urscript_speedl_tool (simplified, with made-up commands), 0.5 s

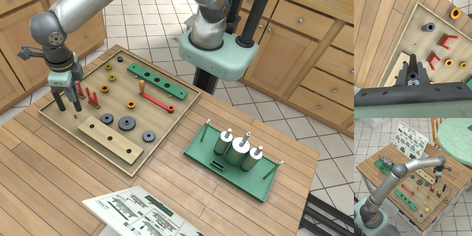R -258 573 477, 0 100 0, -3 0 100, 19. Base. Camera 718, 8 81 58, 99 -10 0

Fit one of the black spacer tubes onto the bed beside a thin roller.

speedl(in_tool([-0.160, -0.054, -0.173, 0.00, 0.00, 0.00]), a=5)
rq_move(254)
set_base([0.000, 0.000, 0.000])
